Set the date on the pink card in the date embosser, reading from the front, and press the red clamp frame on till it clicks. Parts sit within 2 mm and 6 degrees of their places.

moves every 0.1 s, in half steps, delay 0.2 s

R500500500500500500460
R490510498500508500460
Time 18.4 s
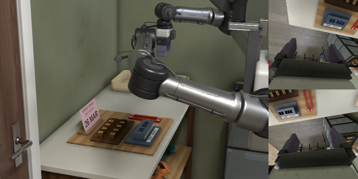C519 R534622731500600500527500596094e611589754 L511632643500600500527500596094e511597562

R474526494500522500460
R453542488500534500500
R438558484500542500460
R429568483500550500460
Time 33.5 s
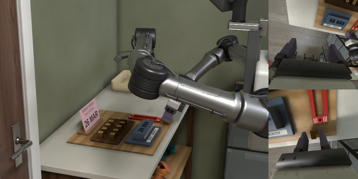C519 R538692716464593511529500596034e613621762 L511632643500600500527500596094e511597562

R490492503487500452500
R488498502485500445500
R491502501484500442500
R491500501482502441500e426492469
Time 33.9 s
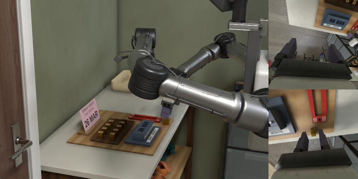C519 R537689717491600503529500596030e603617759 L511632643500600500527500596094e511597562

R491498501483502444500
R488496502483500444500
R490498503484500442500
R489496500485500445500
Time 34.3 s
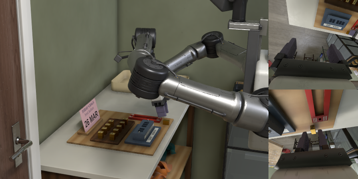C519 R534689718534593490529500596030e587618752 L511631643500600500527500596094e511597562

R491502501488500459500
R495508502492500471500
R499512502
R500512500500500496500
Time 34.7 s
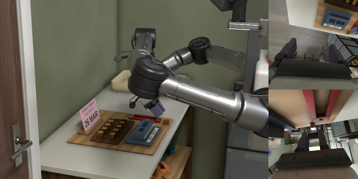C519 R532689718563575481529501596030e576622745 L511631643500600500527500596094e511597562

R499508502
R499504502
R500502500
hold
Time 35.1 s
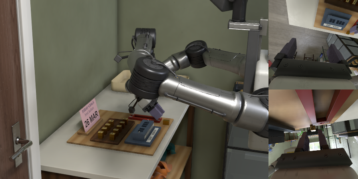C519 R532691718568570479529500596030e574625743 L511632643500600500527500596094e511597562

hold
R510508497
R517516496
R521520495
R521518495e506498507
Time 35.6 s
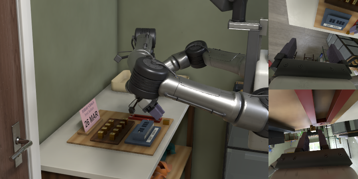C519 R533692718568571479529500596030e574626743 L511631643500600500527500596094e511597562

R515514495e503496503
R510508497500500500481e501500503
R505506498e506502502
Re500502500
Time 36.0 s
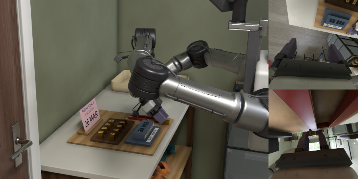C519 R537696717568571479529500596030e576626745 L511632643500600500527500596094e511598562

hold
hold
hold
R502500501500500500492
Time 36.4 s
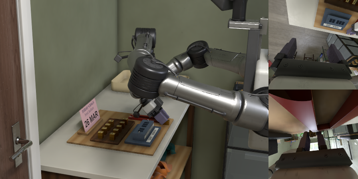C519 R538697717568571479529500596016e576626745 L511632643500600500527500596094e511597562

R502500501500500500492
R500500500500500500493
hold
hold
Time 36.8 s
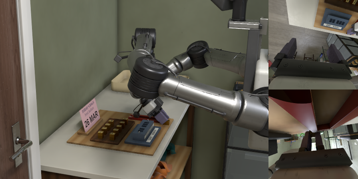C519 R538697717568571479529500596015e576626745 L511632643500600500527500596094e511597562

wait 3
R500484500503500510500
R497470501505500519500
R497466501509500532500
R499470502512500541500
R502486501514500551500
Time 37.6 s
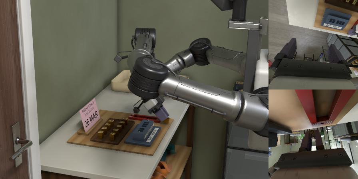C519 R537693717560578482529500596015e579623747 L511631643500600500527500596094e511597562

R504502500515500555500
R503506497515500555500
R503506499517500556500
R502504501516500558500e565500526
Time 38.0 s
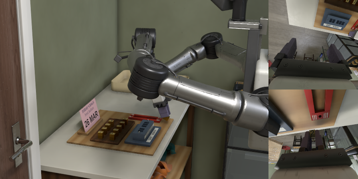C519 R538691717526596492529500596015e592618754 L511632643500600500527500596094e511597562

R504504500514500557500
R504502500515500555500
R503502499517500556500
R503502499517500556500
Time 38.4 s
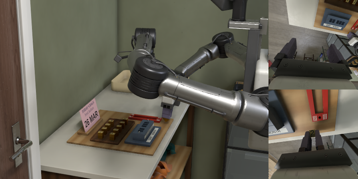C519 R539692716483598505529500596015e606618760 L511632643500600500527500596094e511597562

R503502499514500551500
R500504500512500541500
R497508501510500530500
R497508501506498517500
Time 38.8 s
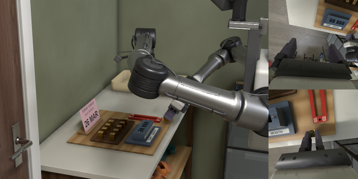C519 R539693716445581517529500596015e618626763 L511632643500600500527500596094e511597562

R497508501503498510500
R500510500500500504500
R500512500
R500510500
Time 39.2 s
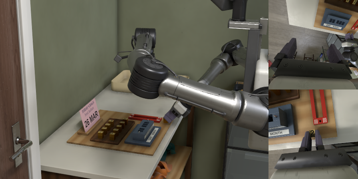C519 R539694716437576518529500596015e620628763 L511632643500600500527500596094e511597562

R499506502e504508501
R499502502e503510499
hold
hold
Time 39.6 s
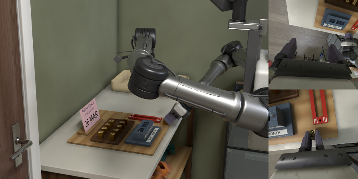C519 R539696716437575519529500596015e619629763 L511632643500600500527500596094e511597562

hold
R500502500500500500519
hold
hold
hold
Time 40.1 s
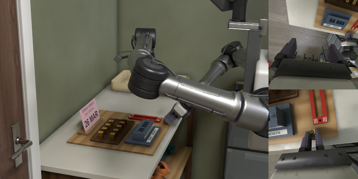C519 R539696716437575519529500596015e620630763 L511632643500600500527500596094e511597562

hold
hold
R500498500
R500488500
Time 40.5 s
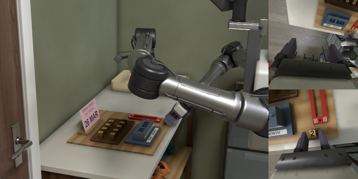C519 R539696716437575519529500596034e620630763 L511632643500600500527500596094e511597562

R500476500
R500470500
R499470502498504499500
R499480502490524494500
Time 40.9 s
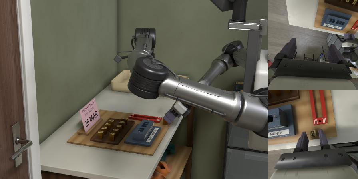C519 R539692716437575519529500596034e621629763 L511632643500600500527500596094e511597562

R499490504479546488500
R497496503475556486500
R497500503474558485500e460492493
R499502502474558485500
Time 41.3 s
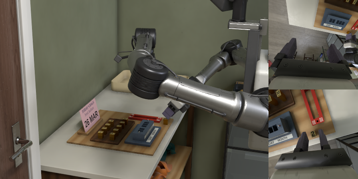C519 R539689717449583525555509583034e616627762 L511632643500600500527500596094e511597562

R499500502474558485500
R499502502474558485500
R499502502474558485500
R498502499472558485500e479496494
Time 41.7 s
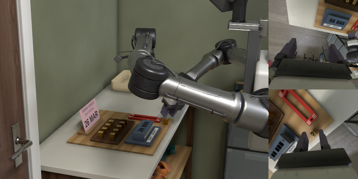C519 R539689717468591525584515553034e611626761 L511631643500600500527500596094e511597562

R499500497472558485500
R498500499474556485500
R498502499475554486500
R499500497479546488500
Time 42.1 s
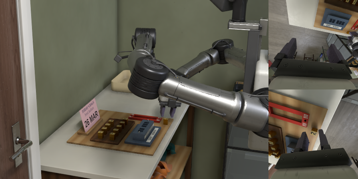C519 R538690717490599513599510503034e606626760 L511632643500600500527500596094e511597562

R499498497484536492500
R498500499490524494500
R498500499493512495500
R498500499496506499500
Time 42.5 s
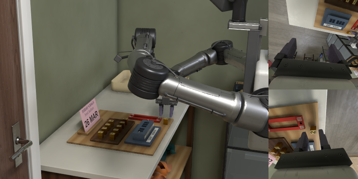C519 R538689717498600502597502475034e605627760 L511632643500600500527500596094e511597562

R500500500
hold
hold
hold
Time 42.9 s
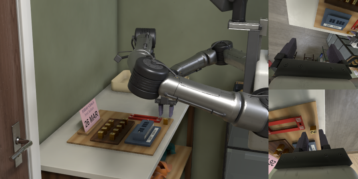C519 R538689717500600500596500471034e605627760 L511632643500600500527500596094e511597562

R502502507
R504504512500502500500
R506506513
R503506508
R501510503
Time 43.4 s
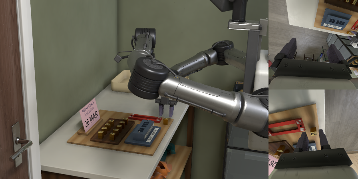C519 R538690718500600500595500470034e606627760 L511632643500600500527500596094e511597562

R500516500
R500520500e493502497
R500522500500500500480e493502497
R500516500
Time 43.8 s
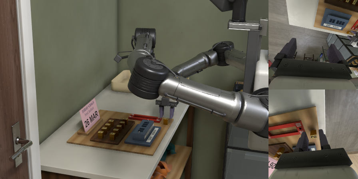C519 R539693719500600500596500470034e607628760 L511632643500600500527500596094e511597562

R500508500
R500504500
hold
hold
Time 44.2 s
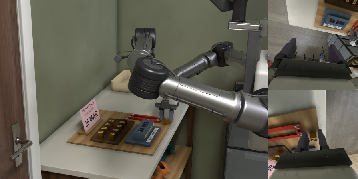C519 R539696719500600500595500470025e606629760 L511631643500600500527500596094e511597562

hold
hold
R500484500500500500490
R500464500500500500490
R498440499500500500490
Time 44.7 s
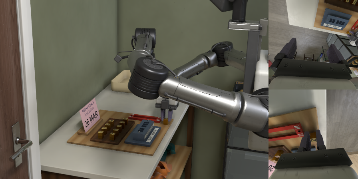C519 R539696719500600500596500470019e606629760 L511632643500600500527500596094e511597562

R494428493
R480436469
R464456443
R451476427e424482470
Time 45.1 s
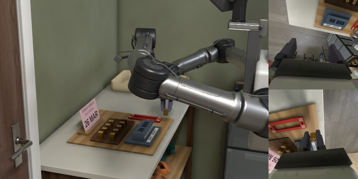C519 R538682718500600500595500470019e607625760 L511632643500600500527500596094e511597562

R447492421
R448500419
R450500418
R449500417
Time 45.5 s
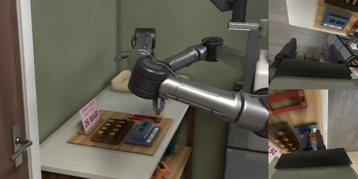C519 R526678700500600500596500470019e587622752 L511631643500600500527500596094e511597562

R450500420
R453500428e435496447
R460502439
R471508454
